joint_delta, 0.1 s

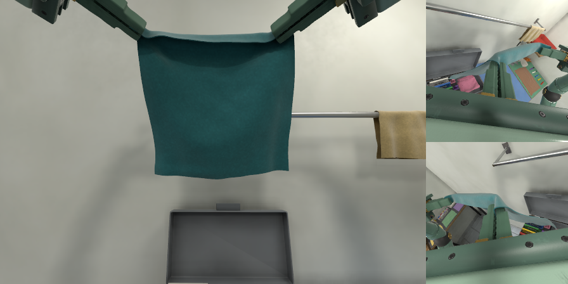R joints 165 27 -54 67 -109 99 4, 554 -100 567, 65 70 -30, 63 -71 -31, 2. L joints 164 30 -53 71 -109 99 5, 543 108 563, 64 -71 -29, -64 -71 30, 2. Torso joints 37. Base. Head 0 -6. Camera 316 0 380, 100 0 10, 0 -100 0

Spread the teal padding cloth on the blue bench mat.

R500500500500500500501498 L500500500500500500501498
